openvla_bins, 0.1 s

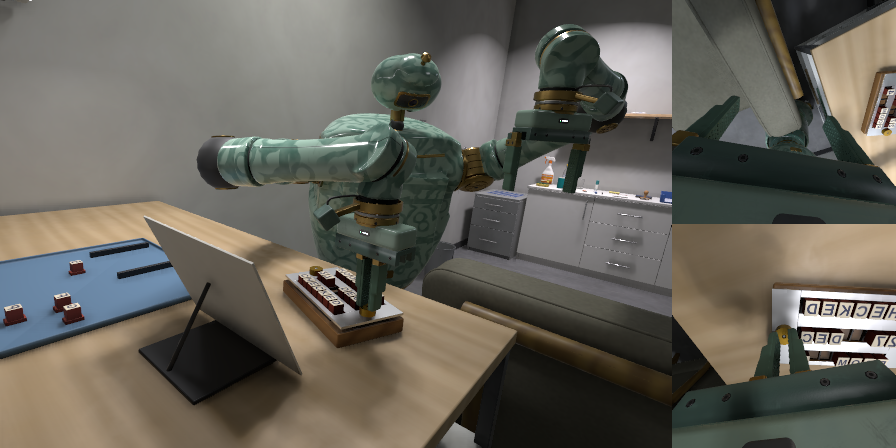R 49 112 559, -6 97 24, -71 -21 67, 12. L 354 -68 649, -6 97 24, -98 -2 -20, 110. Base. Camera 301, 6 -97 -24

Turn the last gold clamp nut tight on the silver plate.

128 128 128 126 170 139 28 128 128 128 128 128 128 255 128 128 128
